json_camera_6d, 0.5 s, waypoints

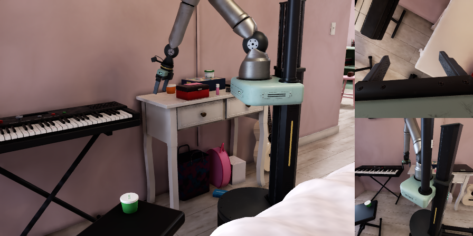R -95 -153 1709, -29 88 37, 39 -25 89, 99. Base. Camera 1132, -3 -97 -26
{"arm": {"position": [-0.095, -0.153, 1.709], "rotation": [-0.873, -0.403, 0.274, 0.392, -0.247, 0.886], "gripper": 0.099}, "base": [0.000, 0.000, 0.000]}

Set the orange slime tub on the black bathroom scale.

{"arm": {"position": [-0.071, -0.225, 1.892], "rotation": [-0.707, -0.476, 0.523, 0.669, -0.209, 0.713], "gripper": 0.099}, "base": [0.000, 0.000, 0.000]}
